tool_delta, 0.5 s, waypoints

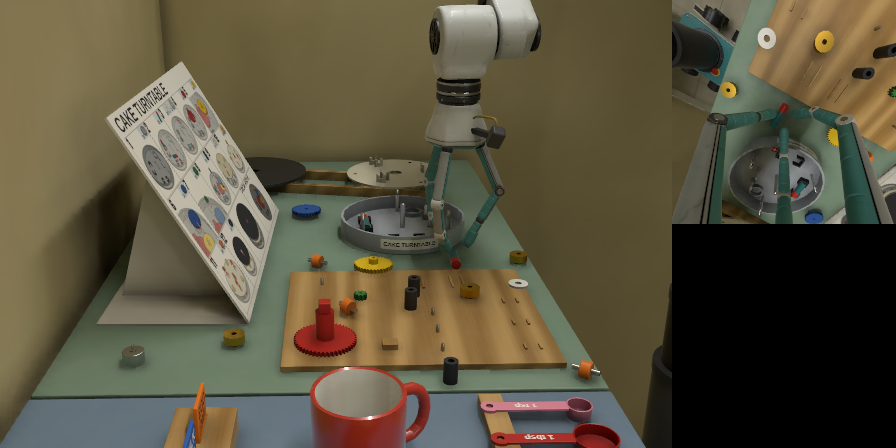R 164 418 1055, 0 100 0, -100 0 0, 28, tips 0 -21 199, 17 10 199, -17 10 199. Base. Camera 459, 0 35 94, 100 1 0

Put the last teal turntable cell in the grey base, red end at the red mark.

R500500513500501501501t500500500i500500500m500500500 B500500500
